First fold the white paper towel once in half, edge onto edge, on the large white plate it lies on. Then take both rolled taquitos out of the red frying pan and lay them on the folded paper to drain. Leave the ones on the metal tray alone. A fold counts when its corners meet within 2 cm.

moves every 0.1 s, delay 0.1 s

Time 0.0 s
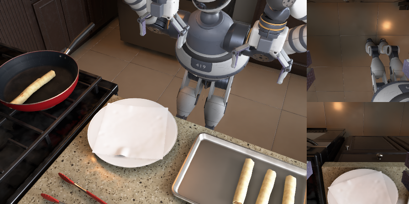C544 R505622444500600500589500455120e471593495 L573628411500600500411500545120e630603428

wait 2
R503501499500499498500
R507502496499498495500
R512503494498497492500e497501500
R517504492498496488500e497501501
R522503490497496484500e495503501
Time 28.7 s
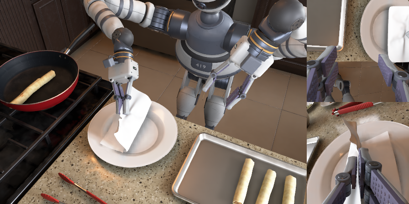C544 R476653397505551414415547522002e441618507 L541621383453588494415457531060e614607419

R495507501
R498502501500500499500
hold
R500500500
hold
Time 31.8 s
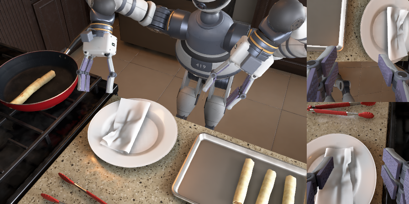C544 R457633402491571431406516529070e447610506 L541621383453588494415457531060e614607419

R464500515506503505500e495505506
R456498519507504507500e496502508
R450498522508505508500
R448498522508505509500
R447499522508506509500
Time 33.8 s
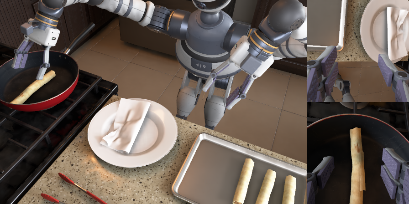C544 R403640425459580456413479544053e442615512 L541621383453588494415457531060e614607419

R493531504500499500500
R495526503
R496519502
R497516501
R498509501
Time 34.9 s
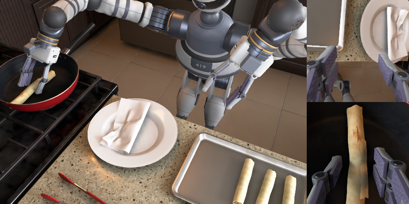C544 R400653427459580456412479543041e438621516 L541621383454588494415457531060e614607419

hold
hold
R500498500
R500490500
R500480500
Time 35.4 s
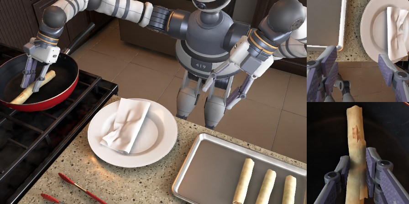C544 R400652427459580456412479543023e438620516 L541621383454588494415457531060e614607419

R503472498
R507467497
R511461495
R514459493
R513466494
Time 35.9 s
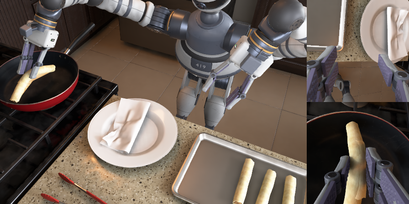C544 R404633425460580456412479543023e443613511 L541621383454588494415457531060e614607419

R510475495
R505487497
hold
hold
hold
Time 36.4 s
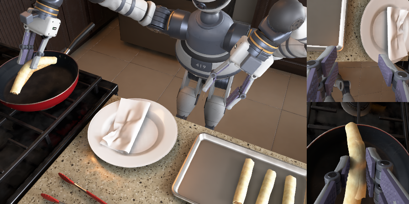C544 R407627423459580456412479543023e446609508 L541621383454588494415457531060e614607419

hold
R511499496499499499500
R525498491499498499500
R539498486499497499500
R548499482498496498500
R552501481498495498500e503500491
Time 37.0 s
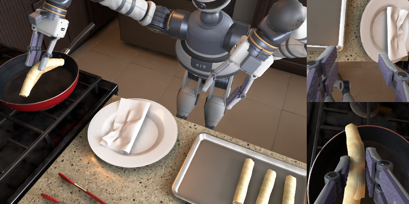C544 R419626419462580454411481540023e448607507 L541621383454588494415457531060e614607419

R553502481498495498500e504501488
R554506481498495497500
R555509482498496497500
R554512483499496498500
R554515483499496498500
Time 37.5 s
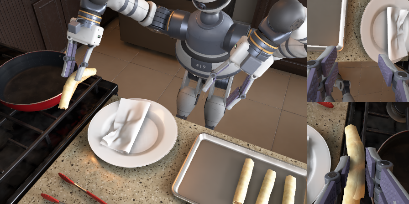C544 R447629409468579448407485534023e452606500 L541621383454588494415457531060e614607419

R553515484499496498500
R552516484498496498500
R547519486499497498500
R539523488499497498500
R526528492
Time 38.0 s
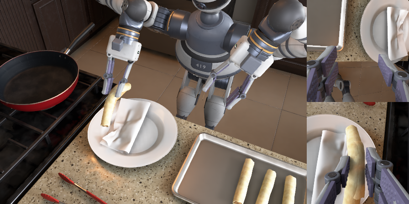C544 R474639401473579445405488529023e459605491 L541621383454588494415457531060e614607419

R513531495
R504529497
R500526497
R499521496
R499519496
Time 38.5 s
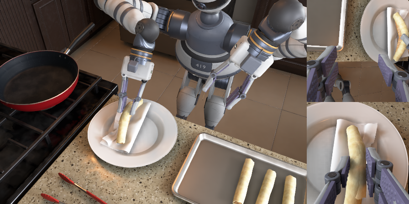C544 R480654398475579444405489528023e458609487 L541621383454588494415457531060e614607419

R499518496
R499516496
R499510498
hold
hold
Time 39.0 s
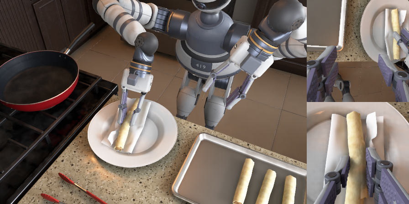C544 R479661396475579444405489528023e458611486 L541621383454588494415457531060e614607419

hold
hold
R500500500500500500517
hold
hold
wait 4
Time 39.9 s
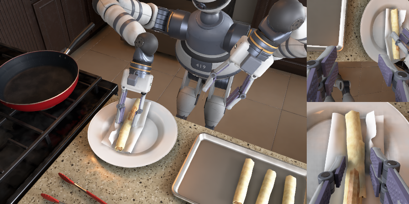C544 R479661396475579444405489528040e457611486 L541621383454588494415457531060e614607419

hold
R500497500500500500503
R500488501
R501477502500500500518
R501466503
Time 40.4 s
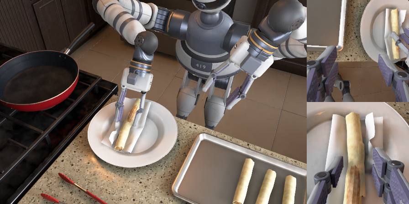C544 R479658397475579444404489528046e458610487 L541621383454588494415457531060e614607419

R500458503500500500532
R499455502
R499456501500500500528
R500464501
R500474501
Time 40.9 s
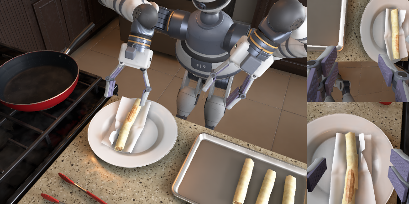C544 R479636398475579444404489527100e463603489 L541621383454588494415457531060e614607419

R500487500
hold
hold
R500502500501500499475
R500512500506501497500
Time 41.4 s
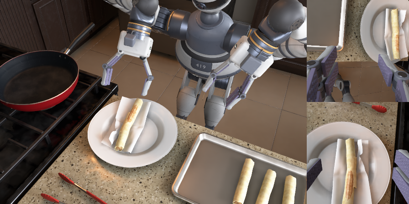C544 R479631398475579444404489527100e464602489 L541621383454588494415457531060e614607419

R501524500512502495460
R502534499517503494460
R502539499520503493460
R502540499520503493460
R502539500519502493479
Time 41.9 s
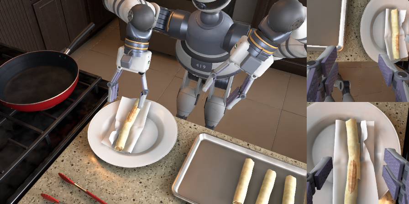C544 R480646398483593469405492529060e470609476 L541621383454588494415457531060e614607419

R501533499513501495500
R500527498507501497500
R498521498
R498517498500500500480
R498509498 L500500500
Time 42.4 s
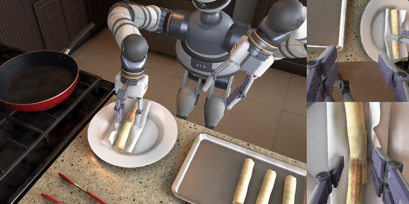C544 R480662397489598486405493530038e471617470 L541621383454588494415457531060e614607419

R500503499
hold
R500500500
R500498500495500502500
R500496501490500504500
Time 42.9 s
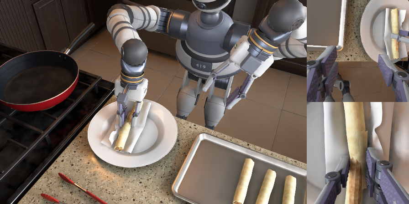C544 R480663397488598484405493529022e470616471 L541621383454588494415457531060e614607419

R500493503487499504500
R500492503486499504500
R501491502485499504500
R501492502485499504500
R501492503487499504500
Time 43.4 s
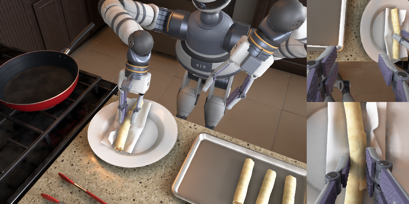C544 R480659398480590460405493530022e461611483 L541621383453588494415457531060e614607419

R500494502489499503500
R500496501493499502500
hold
hold
hold
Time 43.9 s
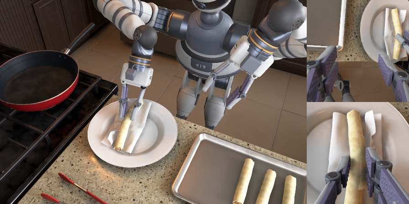C544 R480657399477582448405493530022e458609487 L541621383453588494415457531060e614607419

hold
R500503500
R500507500
R500508500
R500507500500500500513
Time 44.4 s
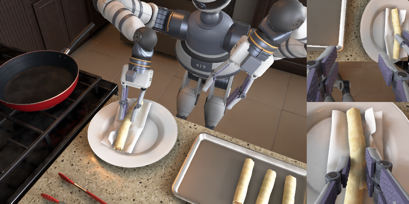C544 R480659398478583448405493530022e458610486 L541621383454588494415457531060e614607419

hold
hold
hold
hold
hold
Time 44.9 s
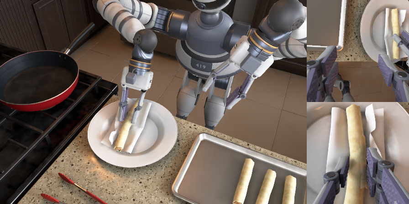C544 R480660398478582448405493530035e458610486 L541621383454588494415457531060e614607419

R500500499
R498501494501499503500
R497502488503498506500
R497502484504497507500
R497502484503498507500
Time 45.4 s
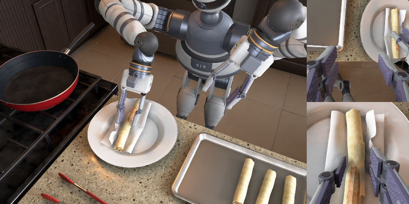C544 R479661394473583451405485527035e462611482 L541621383454588494415457531060e614607419

R497503487502498506500
R498504490
R498503495500500502500
R499502498
hold
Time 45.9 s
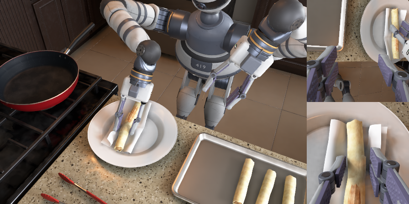C544 R478662390469582452406479525035e465612478 L541621383454588494415457531060e614607419

R500500500500500500490
R500500500500500500490
R500500500500500499490
hold
R500500500500500500490
hold
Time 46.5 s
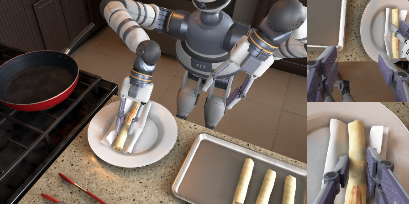C544 R478662390469582452405479525023e465612478 L541621383454588494415457531060e614607419

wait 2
R500499501
R500494501499499500500
R500489501497499501500
R501486501497499501500
R501485501497500501500
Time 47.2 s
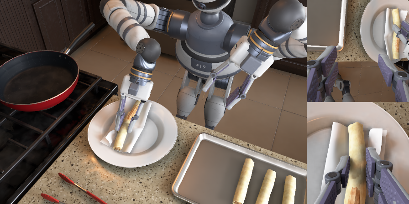C544 R478659390469581450405479525022e465610479 L541621383454588494415457531060e614607419

R500485501497500501500
R500487501497499500500
R500492501
hold
hold
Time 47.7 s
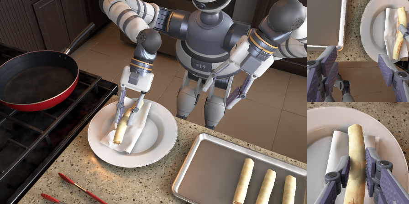C544 R478653390469578446405480525022e464609481 L541621383454588494415457531060e614607419

hold
hold
R498504501500503501500
R496508501500505501500
R494508502500506500500
R493506503500508500500
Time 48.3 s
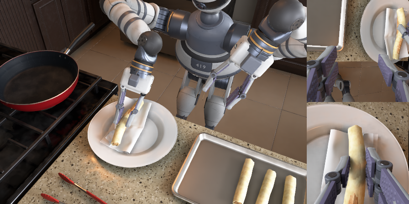C544 R476656391465578448407479530022e465609481 L541621383454588494415457531060e614607419

R493505504500509500500
R493504504500508500500
R495506503501506499500
R497508501503504499500
R499509500503502499500
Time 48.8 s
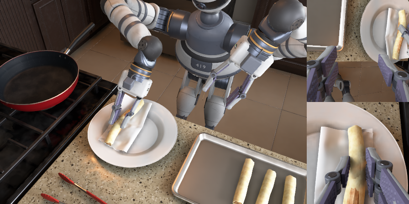C544 R473659392460579454411479541022e466610479 L541621383454588494415457531060e614607419

R499508499503501499500
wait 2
R500500500
hold
R500500500500500500514
hold
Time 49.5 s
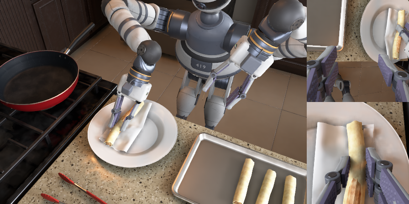C544 R473662392460581457412479542022e466611478 L541621383454588494415457531060e614607419

hold
hold
hold
hold
R500498500
R500489501500500499503
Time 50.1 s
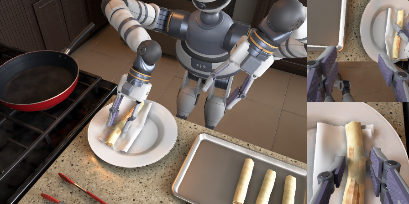C544 R473661392460581457411479541036e466611478 L541621383454588494415457531060e614607419

R501477502500500499522
R503466505500499498500
R505459508499498497535
R505455511499497496500
R506456511499496495531
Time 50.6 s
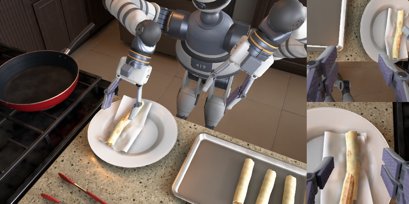C544 R475643396465582455409484539085e467604483 L541621383453588494415457531060e614607419

R506464509499496495500
R504473506499498496500
R502485503
R501495501500500499500
R500500500
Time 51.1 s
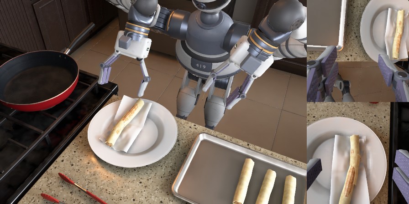C544 R477631399472584453407490536100e468601486 L541621383454588494415457531060e614607419

hold
hold
hold
hold
hold
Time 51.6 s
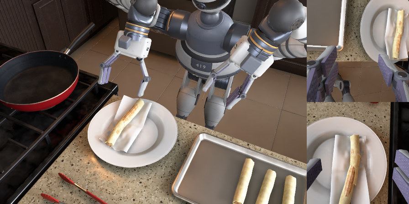C544 R477631399472584453407490536100e468601486 L541621383454588494415457531060e614607419

hold
hold
hold
hold
hold
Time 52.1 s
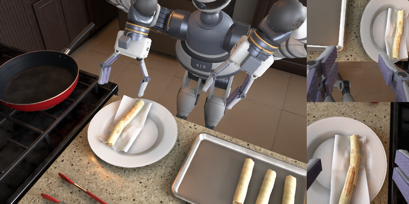C544 R477631399472584453407490536100e468601486 L541621383454588494415457531060e614607419

done
